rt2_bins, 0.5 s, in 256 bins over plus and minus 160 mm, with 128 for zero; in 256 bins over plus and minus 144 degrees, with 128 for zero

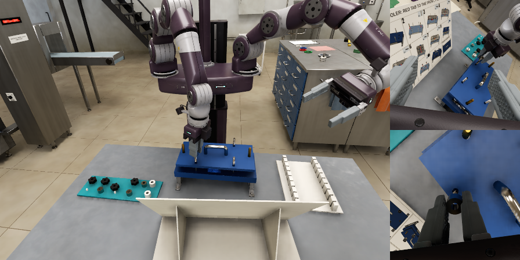R 438 -24 171, -5 -10 -99, -86 51 -1, 21. L 513 329 372, 27 -88 -40, -87 -40 29, 94. Base. Camera 1075 39 651, -85 -8 -52, -7 100 -4

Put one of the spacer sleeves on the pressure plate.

0 128 128 100 128 128 128 255 128 128 128 128 128 128 1 128 128 128
